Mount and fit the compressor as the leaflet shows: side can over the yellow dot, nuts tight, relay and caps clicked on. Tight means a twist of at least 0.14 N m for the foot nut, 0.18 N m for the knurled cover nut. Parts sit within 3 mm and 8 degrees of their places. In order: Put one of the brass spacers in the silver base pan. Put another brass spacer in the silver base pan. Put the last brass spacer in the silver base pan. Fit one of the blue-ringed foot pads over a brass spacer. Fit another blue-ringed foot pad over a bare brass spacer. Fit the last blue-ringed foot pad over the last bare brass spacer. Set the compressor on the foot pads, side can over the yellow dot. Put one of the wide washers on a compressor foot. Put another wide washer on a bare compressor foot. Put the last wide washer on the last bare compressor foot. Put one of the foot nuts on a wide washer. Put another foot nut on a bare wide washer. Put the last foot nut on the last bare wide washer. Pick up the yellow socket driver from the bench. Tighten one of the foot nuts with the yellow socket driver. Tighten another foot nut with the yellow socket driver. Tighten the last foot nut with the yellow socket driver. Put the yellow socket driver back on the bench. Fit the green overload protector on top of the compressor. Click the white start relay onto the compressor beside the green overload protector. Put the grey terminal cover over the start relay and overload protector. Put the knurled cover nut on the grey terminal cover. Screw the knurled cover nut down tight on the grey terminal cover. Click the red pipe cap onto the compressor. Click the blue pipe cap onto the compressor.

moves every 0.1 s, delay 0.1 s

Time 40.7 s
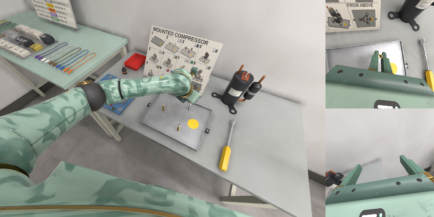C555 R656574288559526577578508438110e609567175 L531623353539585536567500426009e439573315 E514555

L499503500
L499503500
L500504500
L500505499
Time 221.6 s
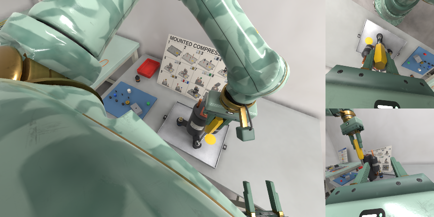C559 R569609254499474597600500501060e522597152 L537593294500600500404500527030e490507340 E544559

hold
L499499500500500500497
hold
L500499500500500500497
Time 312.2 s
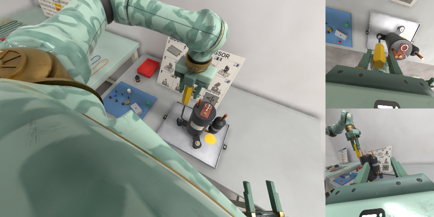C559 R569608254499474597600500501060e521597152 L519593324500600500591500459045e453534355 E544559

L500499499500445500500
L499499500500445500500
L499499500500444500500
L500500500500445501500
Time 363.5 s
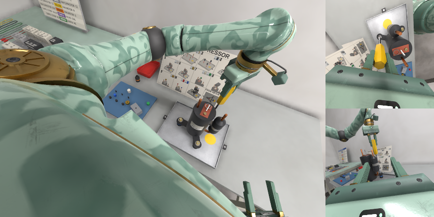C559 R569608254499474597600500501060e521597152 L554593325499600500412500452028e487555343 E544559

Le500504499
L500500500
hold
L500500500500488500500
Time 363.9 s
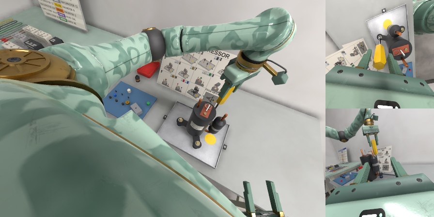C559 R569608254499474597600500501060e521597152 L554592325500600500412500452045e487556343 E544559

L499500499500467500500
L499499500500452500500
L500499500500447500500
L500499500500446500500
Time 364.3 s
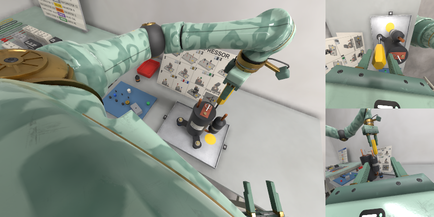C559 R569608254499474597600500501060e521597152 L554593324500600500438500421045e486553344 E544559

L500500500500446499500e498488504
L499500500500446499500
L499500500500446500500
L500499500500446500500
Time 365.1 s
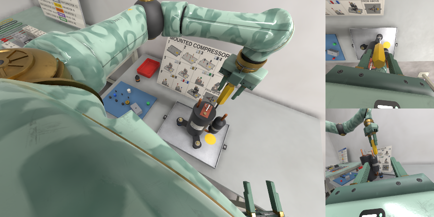C559 R569608254499474597600500501060e521597152 L554592325500600501572500431045e485540347 E544559

L500500499500446500500
L499499499500446500500
L499499499500446500500
L500499500500446499500
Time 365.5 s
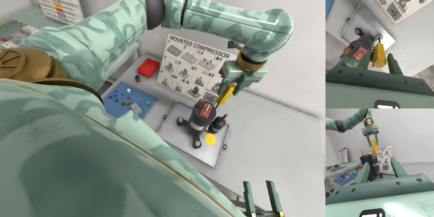C559 R569608254499474597600500501060e521597152 L554593324500600500599500512045e485533347 E544559

L500500500500446499500
L500499500500447500500
L500499500500447500500
L500499500500446500500
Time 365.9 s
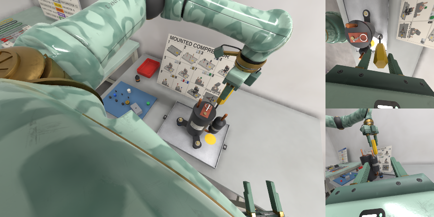C559 R569608254499474597600500501060e521597152 L554593324500600500569500572045e486527347 E544559

L499500500500446500500
L499500500500446500500
L500499500500446499500
L500499500500446499500
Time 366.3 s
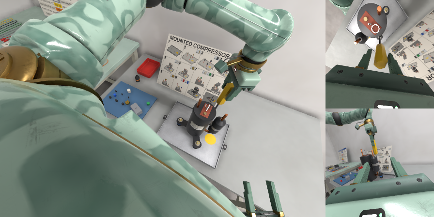C559 R569608254499474597600500501060e521597152 L554593325500600501488499599045e487520346 E544559

L499500500500446500500
L499500500500446500500
L500499499500446499500
L500499499500446499500
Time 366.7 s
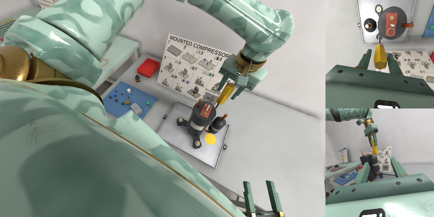C559 R569608254499474597600500501060e521597152 L554593325500600500421499562045e488513343 E544559

L499499500500446500500
L500499500500447500500
L500499500500447500500
L500500500500458500500
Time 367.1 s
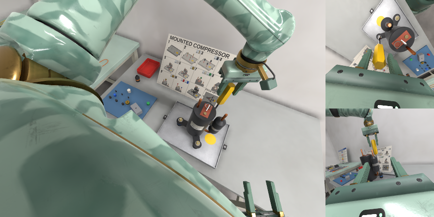C559 R569608254499474597600500501060e521597152 L554592325500600500401500488045e490506340 E544559

L499500500500479499500
L499500500
L499499501500500500500
L500499500
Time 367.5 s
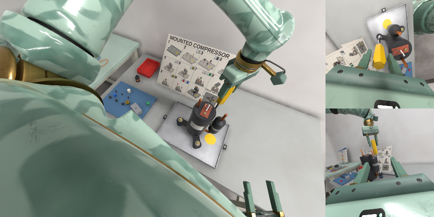C559 R569608254499474597600500501060e521597152 L554593325500600500412500452045e491503338 E544559

hold
L500500499500500500497
hold
L500500500500500500497
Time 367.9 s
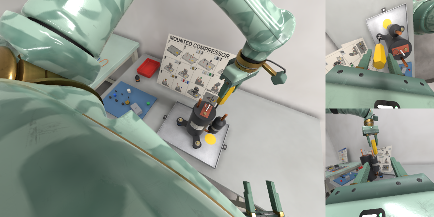C559 R569608254499474597600500501060e521597152 L554592325500600500413500452042e491503337 E544559

hold
L500499500500500500497
hold
L499499500500500500497
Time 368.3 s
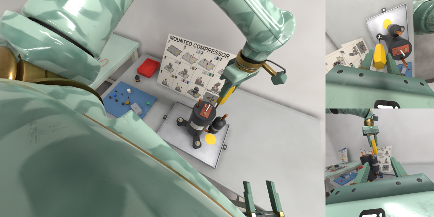C559 R569608254499474597600500501060e521597152 L554593325500600500413500452036e491503337 E544559

hold
L500500500500500500497
hold
L500500500500500500497
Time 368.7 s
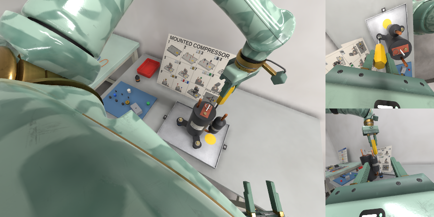C559 R569608254499474597600500501060e521597152 L554592325500600500413500451030e491503337 E544559

hold
L499500499500500500497
hold
L500499500500500500497
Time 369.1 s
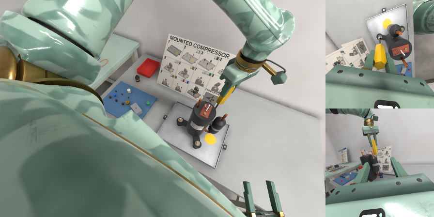C559 R569608254499474597600500501060e521597152 L554592325500600500413500451029e491503337 E544559

hold
L500500500500512500500
L499500499500534500500
L499500499500550500500
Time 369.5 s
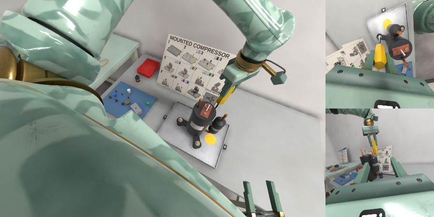C559 R569608254499474597600500501060e521597152 L554592325500600500410500457028e491503338 E544559

L500500500500555501500
L500500500500555501500
L500500500499555500500
L500500500499555500500
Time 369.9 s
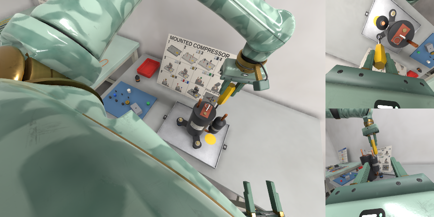C559 R569608254499474597600500501060e521597152 L554592325500600501405500530028e489511342 E544559

L500500500500555500500
L500499499500556500500
L500499499500556500500
L500499499499555500500
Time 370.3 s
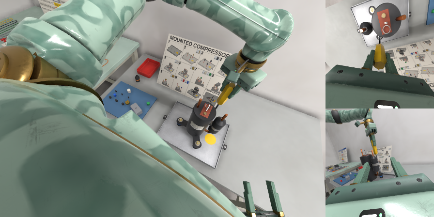C559 R569608254499474597600500501060e521597152 L554592325500600501456500590028e487518345 E544559

L500499499499555500500
L500500499500555500500
L500500499500555500500
L500499500499555500500
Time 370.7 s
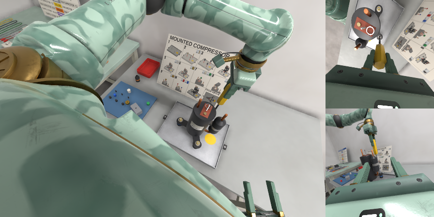C559 R569608254499474597600500501060e521597152 L554592325500600501534499594028e486525347 E544559

L500499500499556500500
L500499499500556500500
L500499498500555500500
L500499499500555500500
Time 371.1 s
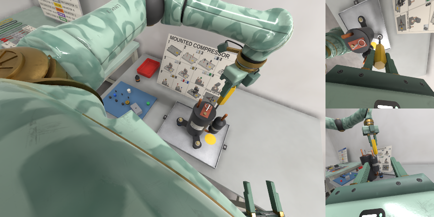C559 R569608254499474597600500501060e521597152 L554592325500600500592500540028e485532347 E544559

L500500499500556500497
L500500499500544500500
L500500499500523500497
hold
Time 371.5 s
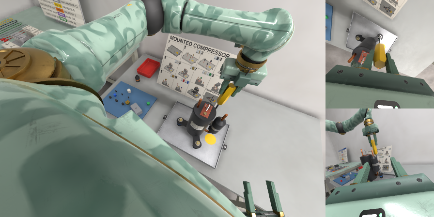C559 R569608254499474597600500501060e522597152 L554592325500600500595500469031e485538347 E544559

hold
hold
hold
L501500500500501500514
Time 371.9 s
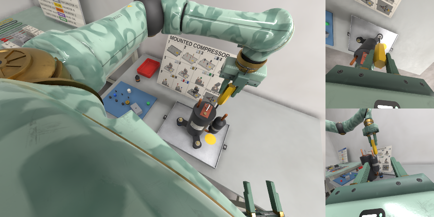C559 R569608254499474597600500501060e521597152 L554592325500600500593500463032e485538347 E544559

hold
hold
hold
L499499500500488500500
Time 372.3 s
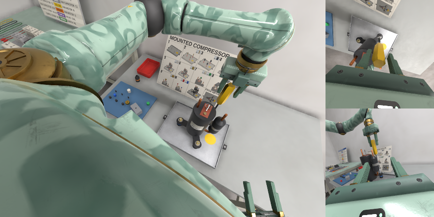C559 R569608254499474597600500501060e521597152 L554593325500600500593500463046e485539347 E544559

L499499500500468500500
L500499500500464499500
L500500500500479500500
L500500500500494500500
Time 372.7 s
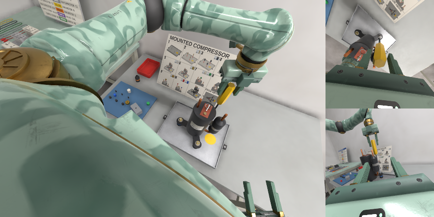C559 R569608254499474597600500501060e521597152 L554592325500600500600500499046e485536347 E544559

hold
hold
hold
L499499499500500500460
L499499500500500500460
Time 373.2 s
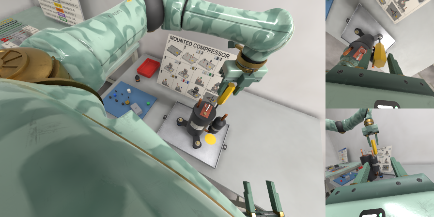C559 R569608254499474597600500501060e521597152 L554592325500600500600500501046e485535347 E544559

L500500500500500500471
hold
hold
hold
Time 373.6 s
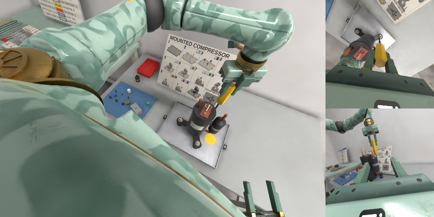C559 R569608254499474597600500501060e521597152 L554592325500600500600500501028e485535347 E544559

L500496500
L499489500
L499483500
L500481499
L500484499
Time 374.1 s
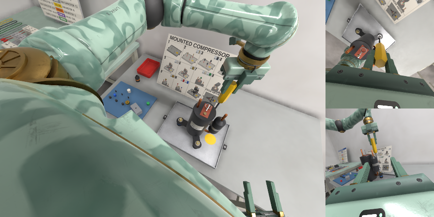C559 R569608254499474597600500501060e521597152 L554590324500600500600500501028e485533347 E544559

hold
hold
hold
hold
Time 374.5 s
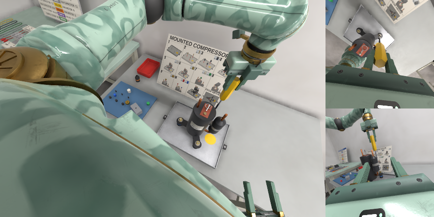C559 R569608254499474597600500501060e521597152 L554585324500600500600500501028e485530347 E544559

L508498492501503500500
L517497482502507499500
L524500471504511499500
L526504464504513499500
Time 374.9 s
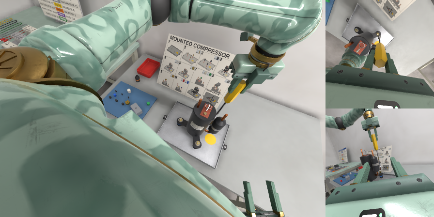C559 R569608254499474597600500501060e521597152 L558585320501600502600499494028e489530345 E544559

L521506458502514499500
L515507455499515500500
L508507451497516501500
L503507450497515501500
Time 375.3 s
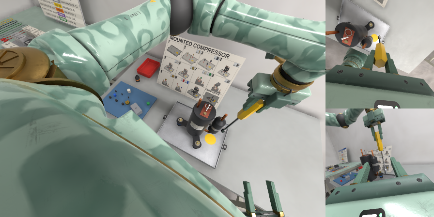C559 R569608254499474597600500501060e521597152 L567588302501600503596500473028e502532337 E544559

L500507451498514501500
L498507454498513501500
L498506463499510500500
L498505473499507500500
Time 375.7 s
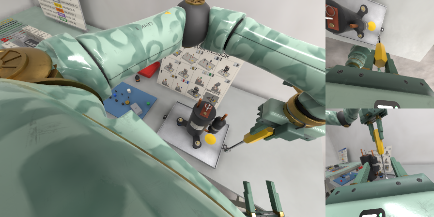C559 R569608254499474597600500501060e521597152 L567591282500600500589500455028e510535329 E544559

L498503485
hold
L499499500500500500500
hold
hold
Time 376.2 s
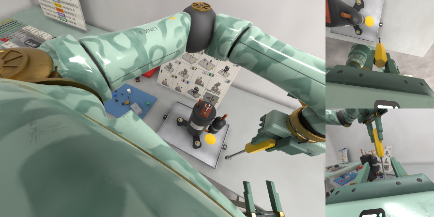C559 R569608254499474597600500501060e521597152 L566592277500600500587500451028e513536325 E544559

hold
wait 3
R500496514
R499492529
R499489538
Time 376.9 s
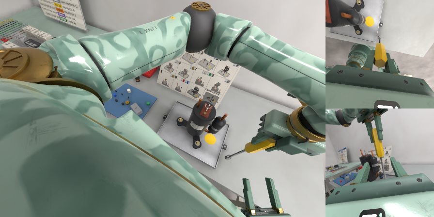C559 R569607258499474597600500501060e522598153 L566592277500600500587500451028e513536326 E544559

R499489539
R499490536
R499491531
R500494522
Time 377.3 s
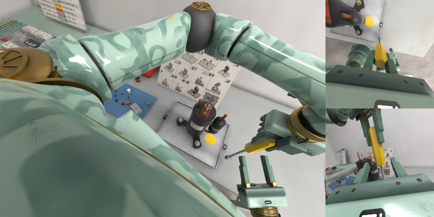C559 R568603273499474596600500501060e526603162 L566592277500600500587500451028e513536326 E544559

R500496513
R500498505
hold
R499499500
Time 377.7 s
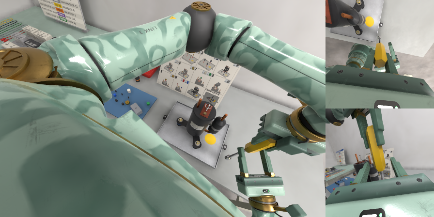C559 R569602278499474597600500501060e528605166 L566592277500600500587500451028e513536326 E544559

R499499500500500500460
R499500500500500500460
R500500500500500500460
R500500500500500500490
R500500500500500500490
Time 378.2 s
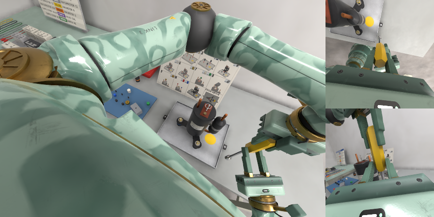C559 R568602278499474597600500501032e528605166 L566592277500600500587500451028e513536326 E544559

R500500500500500500490
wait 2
R510499489495498500500 L499500500500500500518
R520497478490496499500 L499498500
R529495469486494499500 L500489499
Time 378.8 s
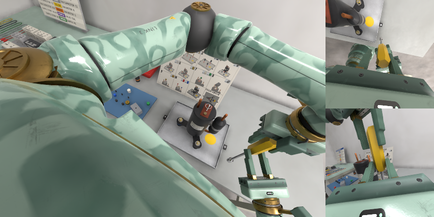C559 R571602276497479598600499503032e530605164 L567592277501600500587499451048e513536325 E544559

R539494463485495500500e555471456 L498480500
R541494464483496500500e556463459 L496472500
R535494467483495498490 L499467501
R534495470483495498490 L500470500
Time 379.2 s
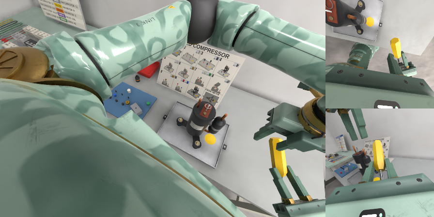C559 R585599262488502599599499512031e553594146 L566583277501600500587499451046e513531326 E544559

R534495473483495497490 L500476500
R533495475482495497500 L499486500
R532495477482495497500
R532495479482495496500
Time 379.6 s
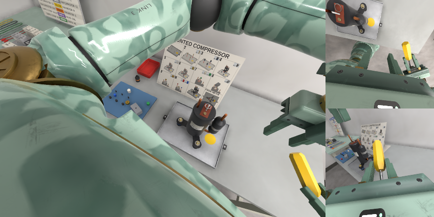C559 R598598251481527594598499520031e573573136 L566575277500600500587500451046e512523325 E544559

R531495479482495496500 L500500500
R530495478482495496500
R529494477483495495500
R529493475483495495500
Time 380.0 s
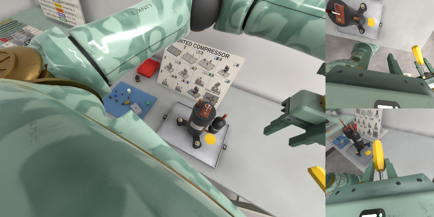C559 R611596242477552582596500527031e587554135 L566575277500600500587500451046e512523325 E544559

R528492473482495495500
R526491470482495494500
R525490467483495494500
R524489463483495494500
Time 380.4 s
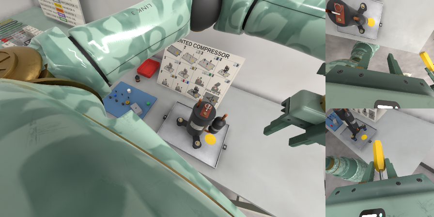C559 R622593230477572565594500534031e592544137 L566575277500600500587500451046e512523325 E544559

R522488461483495493500
R521488460482495493500
R520488459483495493500
R516490463485496494500
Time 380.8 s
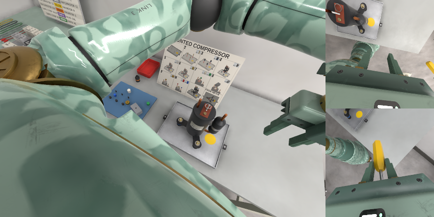C559 R631588214481588544591500540031e592542137 L566575277500600500587500451046e512523325 E544559

R511493469488497495500
R506496481493498497500
hold
R500500498
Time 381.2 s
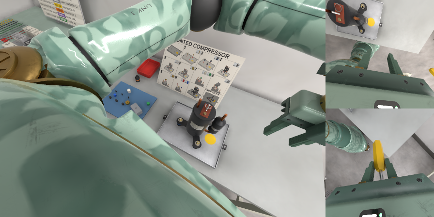C559 R635586204485594531590500544031e592542137 L566575277500600500587500451046e512523325 E544559

hold
hold
hold
B499503500
R499499500 B497511500
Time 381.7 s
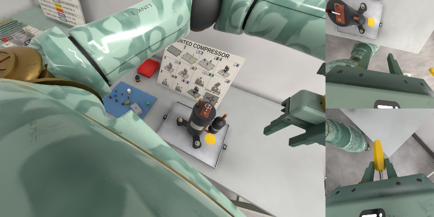C559 R635586204485594531590500544031e592542137 L566575277500600500587500451046e512523325 E544559

B493522499
B490533499
B487542499
B486547499
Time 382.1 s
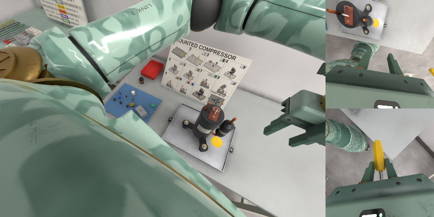C559 R635587204484594531590500544031e592542137 L566575277500600500587500451046e512523326 E544559

B485548499
B486546500
B487542500
B490533500
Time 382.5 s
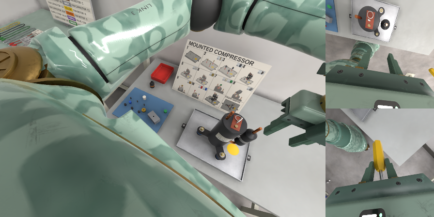C559 R635586204485594531590500544031e594542135 L566575277500600500587500451046e515523324 E544559

B493522499
hold
hold
hold
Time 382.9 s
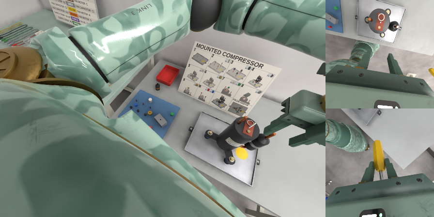C559 R635586204485594531590500544031e593542136 L567575277500600500587499451046e513523325 E544559

hold
hold
hold
hold
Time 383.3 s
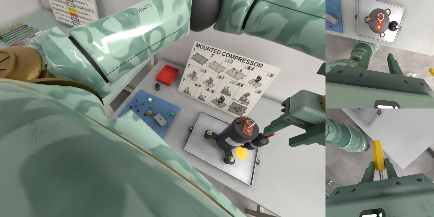C559 R635586204485594531590500544031e592542136 L566575277500600500587500451046e513523325 E544559

hold
hold
hold
R496509496501495498500
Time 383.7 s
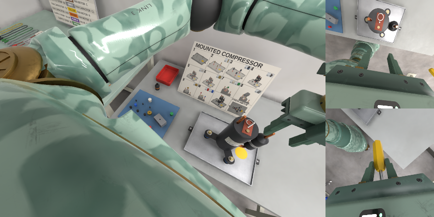C559 R635586204485594531590500544031e592542136 L566575277500600500587500451046e512523325 E544559

R493522492502490496500
R490535488502487495500
R489544487503485495500
R489546491503483495500
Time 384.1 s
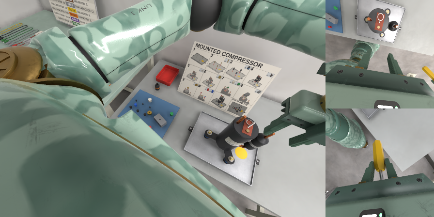C559 R632598200486594531582494556031e589546134 L566575277500600500587500451046e512523325 E544559

R490543495503483495500
R491537501502482496500
R492531506501482496500
R494524510501482497500
